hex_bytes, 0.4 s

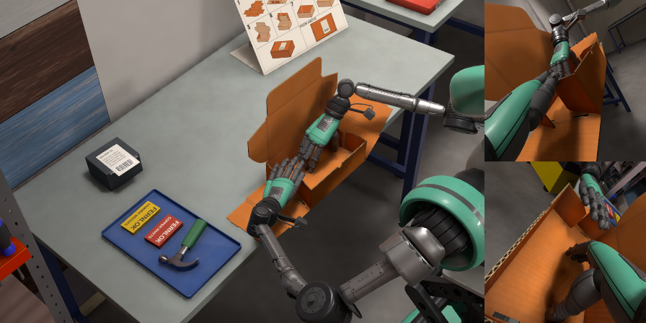R 152 1345 1347, -3 100 0, -71 -2 -71, 96, tips 16 -11 123, 22 106 124, 4 105 125, -13 107 121, -28 104 102. L 56 1342 1197, 28 84 47, -25 54 -80, 26, tips 40 -107 77, 27 -143 97, 5 -153 102, -18 -145 97, -40 -124 84. Base. Camera 2140, -5 70 71, 100 6 0

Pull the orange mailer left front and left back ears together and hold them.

7FB8017B08008008001C180080080080080080080D80E80180080080080080080080B7FB8418007FA81EB8E85680A80A8008008008008008008008008008057FB7F1800800800
